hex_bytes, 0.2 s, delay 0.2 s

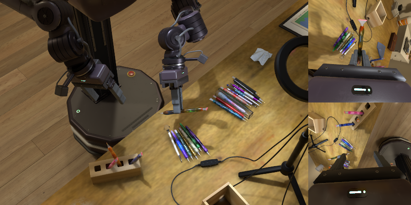R -137 786 636, 38 92 -1, -85 35 40, 87. L 64 869 659, 9 75 -65, -37 -58 -72, 12. Camera 1776, -1 79 62, 100 1 0

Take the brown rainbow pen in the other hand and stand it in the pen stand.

80F7277998807CF4846C77598E57A9749887976FFF
